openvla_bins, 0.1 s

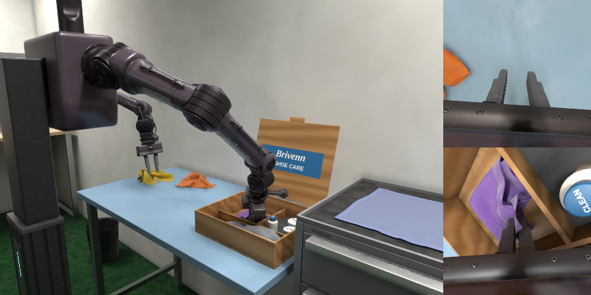R 107 252 1123, -7 73 68, 12 68 -72, 4. L -317 103 1461, 16 98 7, -85 17 -50, 28. Base. Camera 523, 0 -98 -21

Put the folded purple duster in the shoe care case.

128 128 127 128 128 128 1 128 128 128 128 128 128 66 128 128 128
